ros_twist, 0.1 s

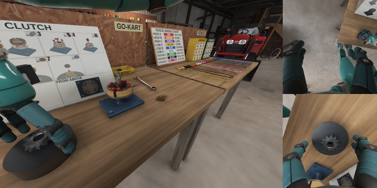R 396 -10 45, 0 -1 -100, 86 51 0, 118, tips 0 -68 145, 12 67 147, -12 67 147. L 445 355 426, 0 0 -100, 0 -100 0, 126, tips 0 75 145, 12 -74 147, -12 -74 147. Base. Head -46 30. Camera 171 -65 212, 60 -62 -50, -72 -70 0

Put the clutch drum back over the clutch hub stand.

right_twist: {linear: {x: -0.001, y: 0.000, z: -0.052}, angular: {x: 0.00, y: 0.00, z: 0.00}}
right_gripper: {position: 0.117}
right_thumb: {thumb_x: 0.000, thumb_y: 0.000, thumb_z: 0.000}
right_index: {index_x: 0.000, index_y: 0.000, index_z: 0.000}
right_middle: {middle_x: 0.000, middle_y: 0.000, middle_z: 0.000}
left_twist: {linear: {x: 0.000, y: 0.000, z: 0.000}, angular: {x: 0.00, y: 0.00, z: 0.00}}
left_gripper: {position: 0.126}
left_thumb: {thumb_x: 0.000, thumb_y: 0.000, thumb_z: 0.000}
left_index: {index_x: 0.000, index_y: 0.000, index_z: 0.000}
left_middle: {middle_x: 0.000, middle_y: 0.000, middle_z: 0.000}
cmd_vel: {linear: {x: 0.000, y: 0.000}, angular: {z: 0.00}}
head: {pan: 0.00, tilt: 0.00}
